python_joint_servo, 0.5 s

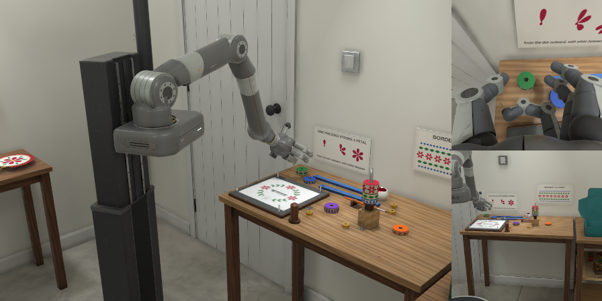R joints -71 71 1 89 32 -39 89, 351 707 89, 43 67 -61, 84 -54 0, 72, tips 0 -49 176, 30 55 178, 0 47 179, -30 -25 119. Torso joints 920. Base. Camera 861 -1340 853, -37 87 -33, 93 38 -3
arm.servo_j([-1.235, 1.239, 0.023, 1.553, 0.553, -0.680, 1.560])
arm.gripper.move(0.072)
arm.move_thumb(0.000, -0.049, 0.176)
arm.move_index(0.030, 0.055, 0.178)
arm.move_middle(0.000, 0.047, 0.179)
arm.move_ring(-0.030, -0.025, 0.119)
torso.move(0.920)
base.move(0.000, 0.000, 0.000)

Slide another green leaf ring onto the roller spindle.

arm.servo_j([-1.228, 1.288, 0.024, 1.494, 0.546, -0.669, 1.553])
arm.gripper.move(0.073)
arm.move_thumb(0.000, -0.048, 0.176)
